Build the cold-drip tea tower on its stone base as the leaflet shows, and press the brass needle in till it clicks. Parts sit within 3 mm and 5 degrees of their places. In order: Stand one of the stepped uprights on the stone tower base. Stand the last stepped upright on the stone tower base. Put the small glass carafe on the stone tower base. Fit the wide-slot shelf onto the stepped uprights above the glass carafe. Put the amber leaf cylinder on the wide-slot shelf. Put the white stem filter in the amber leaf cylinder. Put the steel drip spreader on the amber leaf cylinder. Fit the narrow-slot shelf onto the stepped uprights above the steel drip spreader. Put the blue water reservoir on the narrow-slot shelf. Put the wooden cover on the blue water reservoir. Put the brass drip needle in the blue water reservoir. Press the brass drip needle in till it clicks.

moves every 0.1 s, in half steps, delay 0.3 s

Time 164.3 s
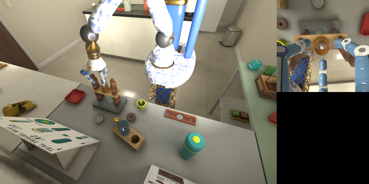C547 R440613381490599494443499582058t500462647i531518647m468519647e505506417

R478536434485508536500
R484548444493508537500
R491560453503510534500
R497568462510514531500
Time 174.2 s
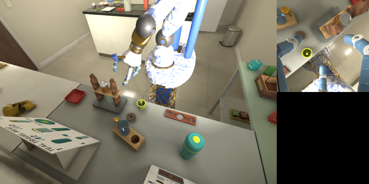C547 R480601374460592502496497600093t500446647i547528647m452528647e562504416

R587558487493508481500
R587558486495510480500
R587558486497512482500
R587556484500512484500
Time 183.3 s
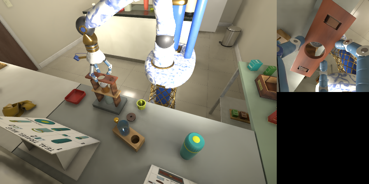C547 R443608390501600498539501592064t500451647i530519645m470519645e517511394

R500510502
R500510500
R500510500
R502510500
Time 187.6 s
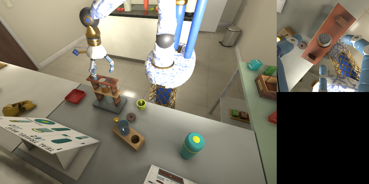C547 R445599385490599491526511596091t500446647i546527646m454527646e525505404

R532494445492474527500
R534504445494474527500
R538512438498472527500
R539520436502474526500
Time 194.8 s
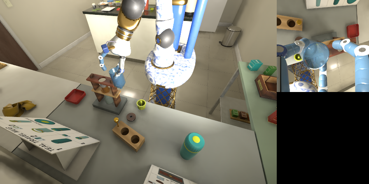C547 R464581364455589490455487588056t500461647i527515645m467520647e524499439

R423510568510492517500e490506530
R441532553508492513500
R460548534506494511500
R482550517
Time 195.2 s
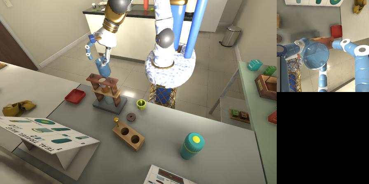C547 R447578380447584492452477585056t500461647i527515645m467520647e520501450

R495544505
R498526502500500502500
R500508500
hold
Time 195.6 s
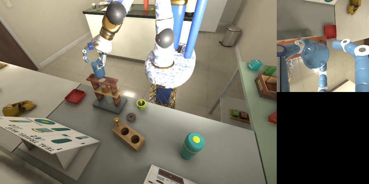C547 R440588387442581493450472582056t500461647i527515645m467520647e522500448

hold
R500500500
hold
R500502500e496502503
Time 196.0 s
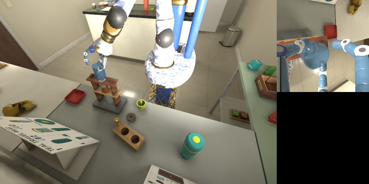C547 R440590387441581493451471582056t500461647i527515645m467520647e523500444

hold
hold
hold
R500502500
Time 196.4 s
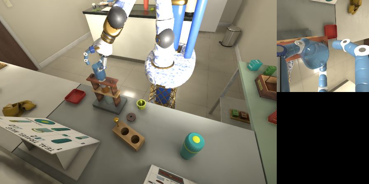C547 R440590387441581493451471582056t500461647i527515645m467520647e523500444

R498506500502500498500
R498508500503500495500
R498508500
R498508500
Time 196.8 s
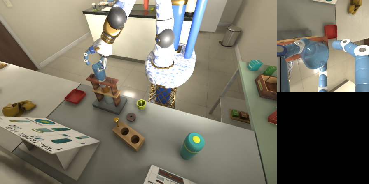C547 R440590387441581493451471582056t500461647i527515645m467520647e523500444

R500510500
R500510498
R500510500
R500510500
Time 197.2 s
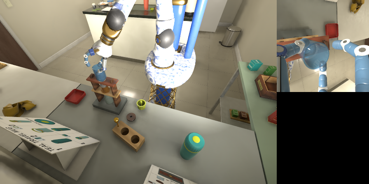C547 R439593387443582494450471582056t500461647i527515645m467520647e523499440

R500510500
R500510500e504498485
R500510500e501500490
R500508502
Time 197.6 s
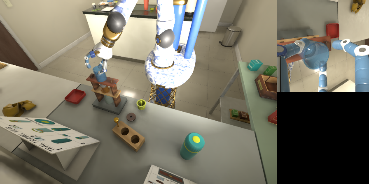C547 R439595387443582494450471582056t500461647i527515645m467520647e525499436

R500496500
R500496502
hold
hold
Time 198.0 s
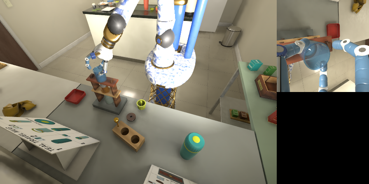C547 R439596387443582494450471582056t500462646i527515645m468521646e526499433

hold
hold
Rt500503499m502496499
Rt500501500m501500500
Rt500499500i501501500m499500500
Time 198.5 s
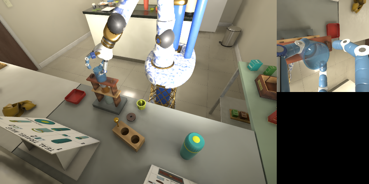C547 R439596387443582495450471582056t500461647i527515645m467520646e526499435

Rt500498500i502501500m498501500
Rt500498500i503502500
Rt500497500i503502500m497501500
Rt500494500i509505501m495502500
Rt500496500i509505501m496501500
Rt500498500i508505501
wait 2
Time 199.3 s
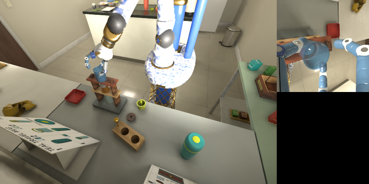C547 R439596387443582494450471582065t500456647i531518645m463522646e526499435

hold
R506482499
R514460500
R522446501502500498500
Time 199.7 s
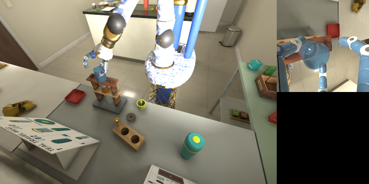C547 R439596387443582494450471582074t500454647i538522646m461522646e526499435

R535444493503500493500i501500501
R555468472506502485500
R572498455507502479500
R579524446509498477500e506490447
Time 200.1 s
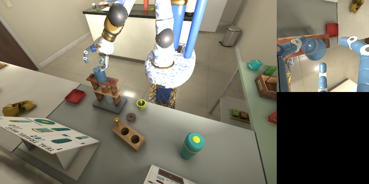C547 R443587386444583495450471581074t500454647i539523646m461522646e522500447

R577542446509494477500e513490436
R568558452505488479500
R560572455501482482500
R551580460497482490500
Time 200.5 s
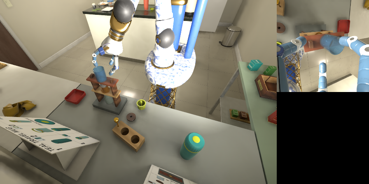C547 R458588377456590499445474580075t500454647i539523647m461522646e522500444

R542584466494482501500
R534592473493484507500
R529596474492488511500
R525598476490492514500
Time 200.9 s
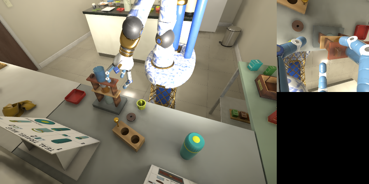C547 R471604368465594495434479573075t500454647i540523647m461522646e533499426

R523600478490492514500
R521598481492494515500
R520596483492496515500
R514586486492496513500
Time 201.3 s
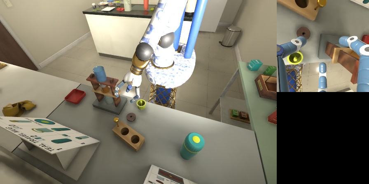C547 R477625362458590487431477569075t500454647i540523647m461522646e545505403

R506576489494496511500
R499560492495496507500
R495542495497498505500
R496522499
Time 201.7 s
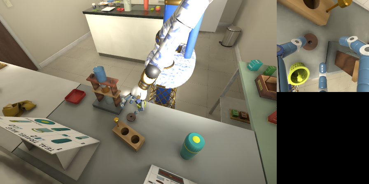C547 R479644358448584482432472568075t500454647i540523647m461522646e552520381

hold
R500500500498500500500
hold
hold
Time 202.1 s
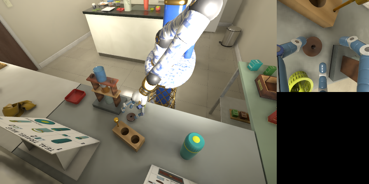C547 R479652357446582480432471568075t500454647i540523647m461522646e554530371

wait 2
R498498500
hold
R500498500
hold
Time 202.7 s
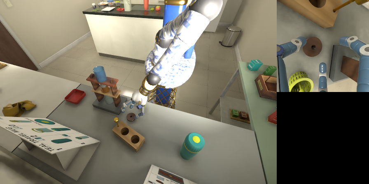C547 R479652357446582480432472568075t500454647i540523647m461522646e554530371

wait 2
R496514499
R492528497e496530474
R489536495
R489536494
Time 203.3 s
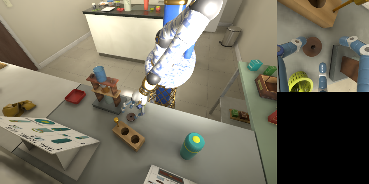C547 R479651356446582480432472568075t500454647i540523647m461522646e554530372

R489534495
R491526495
R496514499
R498504500
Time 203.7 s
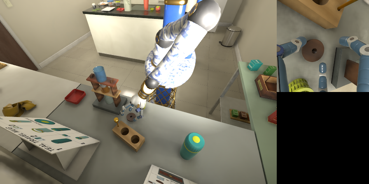C547 R476658356445581480432471568075t500454647i540523647m461522646e552537366

hold
hold
Rt500503500i497499500m502499500
Rt500509500i492496500m507496500
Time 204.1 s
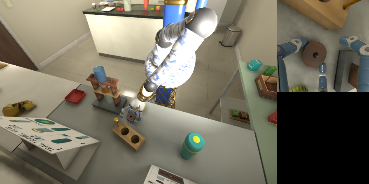C547 R475662355446581480432472568075t500454647i540523647m461522646e550540363

Rt500506500i496498500m504498500
Rt500504499i494497498m506497499
Rt500503499i495497498m506496499
Rt500505499i494497499m507495499
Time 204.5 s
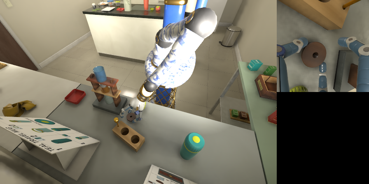C547 R475662355446581480432472568067t500459647i535521647m464521647e550540363

hold
Rt500506499m504494499
Ri499499500
R500496500t500505499
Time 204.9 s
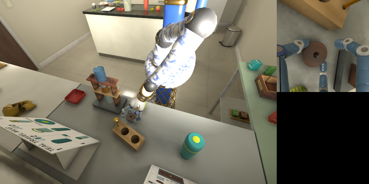C547 R475662355446581480432472568060t500460646i530517645m466521646e550540363

R500480500
R500462502
R498440502500502500500
R496422503500506500500
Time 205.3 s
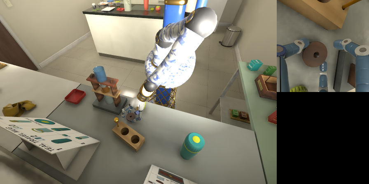C547 R475661355446581480432472568059t500460646i528516646m466521646e550540363

R493406505500510500500
R489394508500512500500
R487392510500510500500
R485390510500510500500m504493499
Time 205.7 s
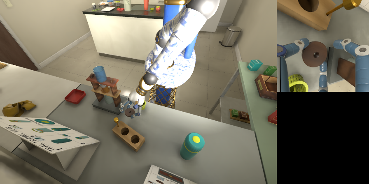C547 R475647356445582481434472570059t500460646i528516646m466521646e551529372

R484388512500512500500
R480390515502512502500e524464579
R474394518502510502500e513470575
R467394525500510502500e506474570
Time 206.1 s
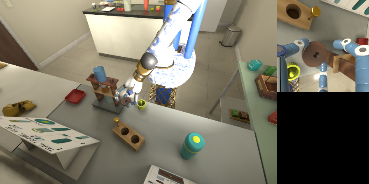C547 R473627358445582484438473574059t500460646i528516646m466521646e555513391

R460400534500508500500e499478563
R451408541502506500500e489482552
R440418547502506502500e484486543
R433424552
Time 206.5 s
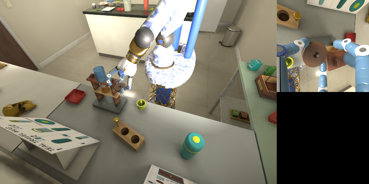C547 R467601363446583488444474579059t500460646i528516646m465520647e556505409

R427438557
R422452562500504502500
R428482561500506502500
R443510553498506502500
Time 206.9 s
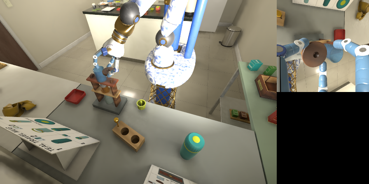C547 R454585374446584490445474580059t500460646i528516646m465520647e552501420

R468530533498506502500
R488536514e471498508
R496524503e483498507
R500508500
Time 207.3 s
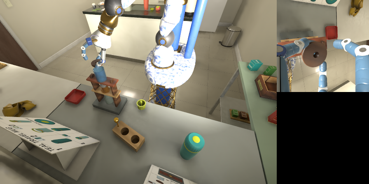C547 R441583386446584491448476582059t500460646i528516646m465520647e544499423

hold
hold
hold
R500502498
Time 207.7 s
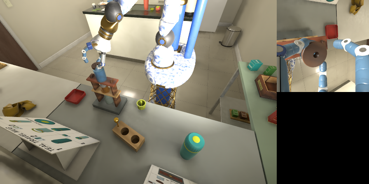C547 R440588387445583492449475582059t500460646i528516646m465520647e540499424

R500506498502500502500
R500510500
R500510500502500502500
R500510500
R500510500
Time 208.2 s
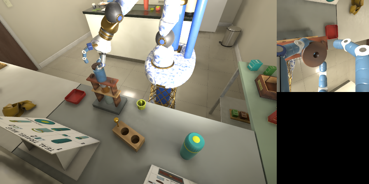C547 R440588386445583492449475582059t500460646i528516646m465520647e539499424

R500510500
R500510500
R500508500
R500508500
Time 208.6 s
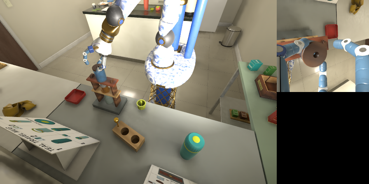C547 R440590387444583493450473582059t500460646i528516646m465520647e538499424

R500506500
R500498500
hold
hold
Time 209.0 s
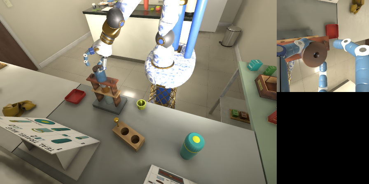C547 R440592387444582493450473582059t500460646i528516646m466521646e537499424

hold
hold
hold
Rt500503500m503496499
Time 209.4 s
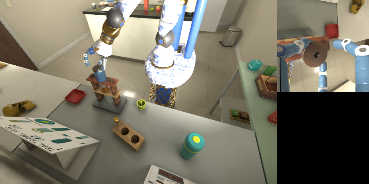C547 R440592387444583493450473582059t500460646i528516646m466521647e537499424

Rt500501500m501499500
Rt500499500i501500500m499500500
Rt500499500i502501500m499501500
Rt500498500m498501500
Rt500498500i503502500m497501500
Rt500495500i507504501m495502500
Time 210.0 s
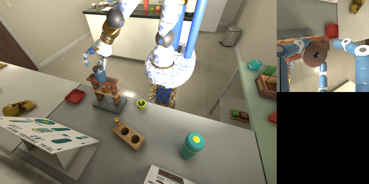C547 R440592387444583493450473582060t500459647i528516646m465521647e537499424

Rt500497500i508505501m497501500
Ri507504501
hold
hold
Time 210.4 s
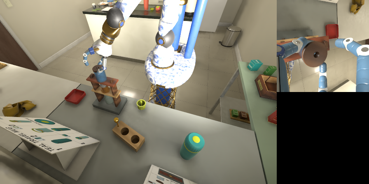C547 R440592387444583493450473582069t500455647i533519646m461523647e537499424

Ri501501500
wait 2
R506478501
R516456500
R531444488499498506500
R542448472497496510500
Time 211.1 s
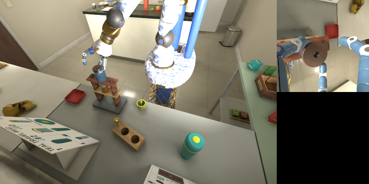C547 R440592387444583493450473582074t500455647i539523647m461523647e537499424

R555472446498492514500
R560500425499488518500
R557530419500484516500
R551550422501480510500
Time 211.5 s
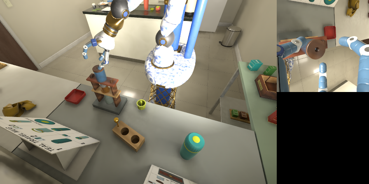C547 R444583385442581492449472582074t500455647i539523647m461523647e551501422

R542562423505478505500
R534568424506478501500
R530576425504478497500
R525580432501478496500
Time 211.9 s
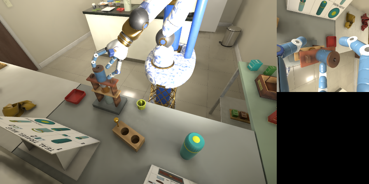C547 R457586367433573485444465575074t500455647i539523647m461523647e563505414

R521584438499480496500
R520588443497482494500
R514582454497484494500
R505572463495486495500
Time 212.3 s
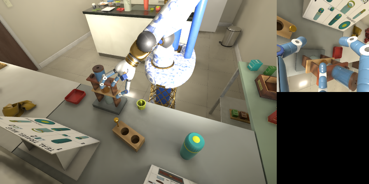C547 R463602351436573478434462565075t500455647i539523647m461523647e561509401

R498558474495490495500
R494542485497494496500
R495520495
hold
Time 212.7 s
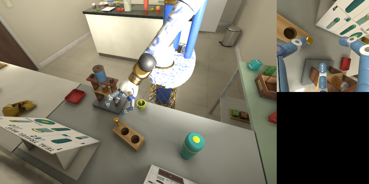C547 R466620340440574470427464558075t500455647i539523647m461523647e554515387

hold
R498500500
hold
R498506498t500506500i495497500m505497500
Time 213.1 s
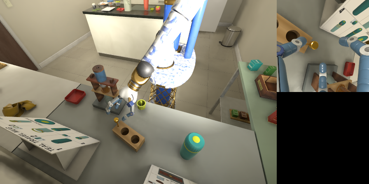C547 R465625338442574468425465556075t500455647i539523647m461523647e550517383

R493520495t500511500i490494500m510494500e497516478
R489534492t500512500i490494500m510494500
R486538490t500512500i489494500m511494500
R487536492t500504499i495497499m505497499
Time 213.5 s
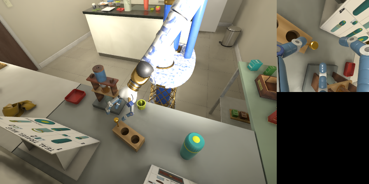C547 R465626338442575468425466556074t500455647i539523647m461523647e549517383

R489532494t500515495i481489492m519489492
R493522495t500503500i497498500m503498500
Rt500508498i490494497m510494497
Rt500517493i480489490m520488490
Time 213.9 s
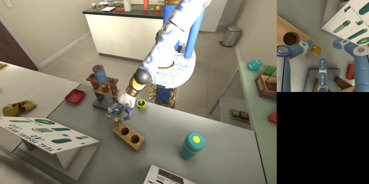C547 R462634336441574468425465556046t500470647i527516647m473516647e547523376

Rt500497501i505503502m496502502
Rt500493503m491504504
Rt500490504i516509507m487504504
Rt500495502m494503502
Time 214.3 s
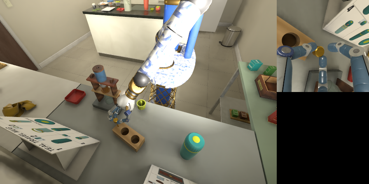C547 R461636336442574468425465556020t500479644i513508642m485510643e545526373

Rt500499500m498501500
R500496502m501500499
R505484503t500501499
R508476503t500501500
